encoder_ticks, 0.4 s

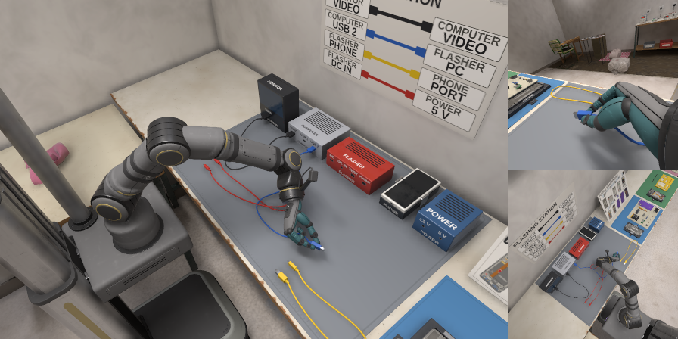R joints 44 40 22 92 106 -81 22, 396 -377 63, 21 -79 -58, -98 -18 -11, 0, tips 14 30 105, 14 46 105, 5 38 53. Torso joints 491. Base. Camera 73 -718 796, 35 62 -70, 81 -57 -11
2544,2503,2297,3091,3253,1130,2295,0,14,30,105,14,46,105,5,38,53,491,0,0,2048

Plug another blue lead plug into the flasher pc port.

2666,2249,2422,3345,3330,1562,2254,0,15,45,100,16,33,100,5,38,53,491,0,0,2048
